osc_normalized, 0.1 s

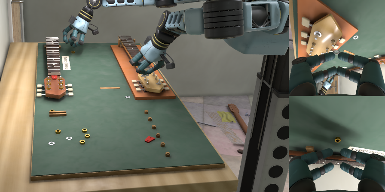R 694 -372 47, 50 20 -85, -38 93 0, 14, tips 19 -15 109, 19 15 109, -19 15 109, -19 -15 109. L 418 43 93, 32 -40 -86, 79 62 0, 5, tips 19 10 109, 19 -11 110, -19 -6 108, -19 6 108. Base. Camera 580 1346 574, -12 -91 -40, -99 10 7

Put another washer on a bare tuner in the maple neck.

[0.000, 0.000, 0.000, 0.000, 0.000, 0.000, 0.75, 0.000, 0.000, 0.000, 0.000, 0.000, 0.000, 0.000, 0.000, 0.000, 0.000, 0.000, 0.000, -0.003, -0.005, -0.002, 0.000, 0.000, 0.000, 1.00, 0.000, 0.000, 0.000, 0.000, -0.006, 0.000, 0.000, -0.011, 0.006, 0.000, 0.008, 0.002, 0.000, 0.000, 0.000]
